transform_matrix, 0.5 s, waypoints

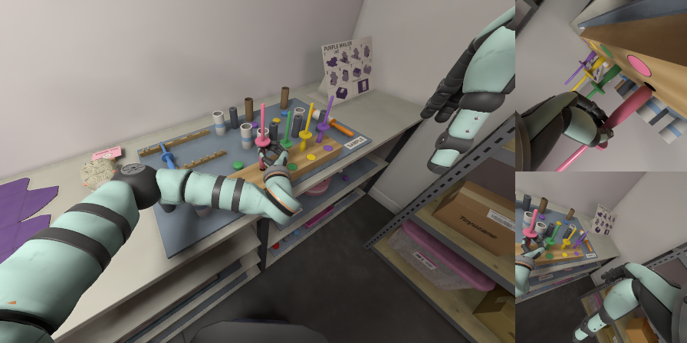R 331 -161 1206, -3 1 -100, 86 -51 -3, 81, tips 13 -10 103, 18 89 104, 3 90 105. L 584 5 973, 77 64 -3, -64 77 -4, 9, tips 12 -28 104, 17 -49 105, 4 -50 105. Base. Head 3 36. Camera 184 3 1303, 68 4 -73, 4 -100 -1
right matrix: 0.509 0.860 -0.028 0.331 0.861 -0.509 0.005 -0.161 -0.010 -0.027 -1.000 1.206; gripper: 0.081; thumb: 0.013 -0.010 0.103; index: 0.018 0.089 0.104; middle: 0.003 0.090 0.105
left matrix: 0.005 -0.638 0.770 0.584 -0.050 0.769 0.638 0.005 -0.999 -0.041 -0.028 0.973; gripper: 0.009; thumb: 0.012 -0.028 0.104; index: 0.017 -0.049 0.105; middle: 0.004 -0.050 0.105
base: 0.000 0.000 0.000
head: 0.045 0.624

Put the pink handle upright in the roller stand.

right matrix: 0.509 0.860 -0.028 0.331 0.861 -0.509 0.006 -0.161 -0.009 -0.027 -1.000 1.206
left matrix: 0.004 -0.638 0.770 0.584 -0.047 0.769 0.638 0.006 -0.999 -0.039 -0.027 0.945; gripper: 0.000; thumb: 0.014 -0.040 0.100; index: 0.017 -0.041 0.102; middle: 0.004 -0.047 0.104
head: 0.045 0.622
